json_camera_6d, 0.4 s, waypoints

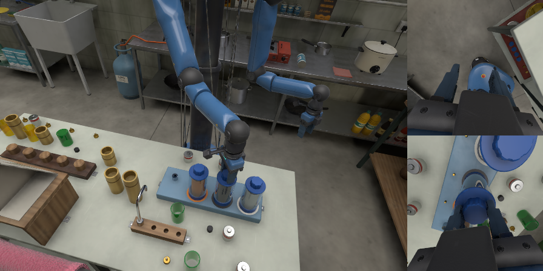R 90 146 867, -6 70 71, 36 68 -64, 43. L 505 -14 1155, -1 76 65, -85 34 -41, 56. Base. Camera 925, 6 -71 -70
{"right": {"position": [0.090, 0.146, 0.867], "rotation": [0.932, -0.215, 0.292, 0.358, 0.676, -0.644], "gripper": 0.043}, "left": {"position": [0.505, -0.014, 1.155], "rotation": [0.534, 0.555, -0.638, -0.846, 0.338, -0.413], "gripper": 0.056}, "base": [0.000, 0.000, 0.000]}

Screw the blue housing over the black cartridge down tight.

{"right": {"position": [0.089, 0.147, 0.868], "rotation": [0.888, 0.358, -0.288, -0.455, 0.607, -0.652], "gripper": 0.033}, "left": {"position": [0.505, -0.014, 1.155], "rotation": [0.534, 0.555, -0.638, -0.846, 0.338, -0.413], "gripper": 0.056}, "base": [0.000, 0.000, 0.000]}
